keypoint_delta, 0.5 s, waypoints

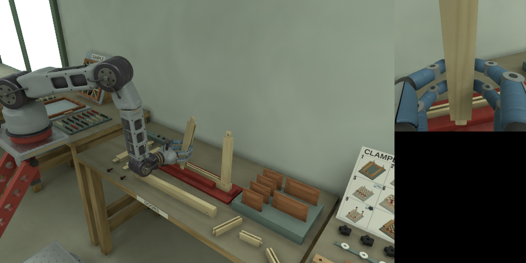R -46 685 1171, 69 9 72, 70 17 -70, 32, tips 19 -24 146, 18 24 146, -18 24 146, -18 -24 146. Base. Camera 872, 0 45 89, 100 -1 0

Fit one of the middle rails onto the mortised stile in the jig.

R589503476493489502479471527t500525490i500463482m500464482r500537482
